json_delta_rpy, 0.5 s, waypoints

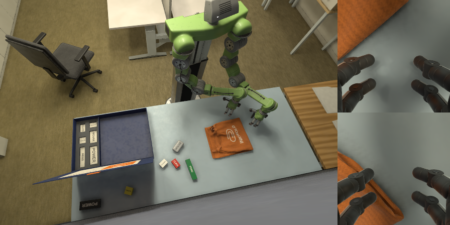R 377 143 77, 7 -8 -99, -68 72 -11, 49, tips 18 -33 147, 18 32 146, -18 33 147, -18 -33 146. L 536 290 76, 7 -8 -99, -68 72 -10, 50, tips 18 33 147, 18 -33 147, -18 -32 147, -18 33 147. Base. Camera 797 -600 1459, -38 18 -91, 37 93 2

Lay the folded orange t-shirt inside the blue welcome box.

{"right": {"position": {"x": 0.1, "y": 0.6, "z": -0.2}, "rotation": {"roll": -0.1, "pitch": 0.0, "yaw": 0.0}, "thumb": {"thumb_x": 0.0, "thumb_y": -0.2, "thumb_z": 0.0}, "index": {"index_x": 0.0, "index_y": 0.3, "index_z": 0.0}, "middle": {"middle_x": 0.0, "middle_y": 0.8, "middle_z": -0.4}, "ring": {"ring_x": 0.0, "ring_y": -0.3, "ring_z": 0.0}}, "left": {"position": {"x": 0.4, "y": -0.1, "z": -0.1}, "rotation": {"roll": -0.1, "pitch": 0.0, "yaw": 0.0}, "grip": 0.40, "thumb": {"thumb_x": 0.0, "thumb_y": -0.7, "thumb_z": -0.2}, "index": {"index_x": 0.0, "index_y": -0.3, "index_z": 0.0}, "middle": {"middle_x": 0.0, "middle_y": -0.3, "middle_z": 0.0}, "ring": {"ring_x": 0.0, "ring_y": -0.2, "ring_z": 0.5}}, "base": {"forward": 2.5, "left": 135.5, "turn_left": -15.4}}
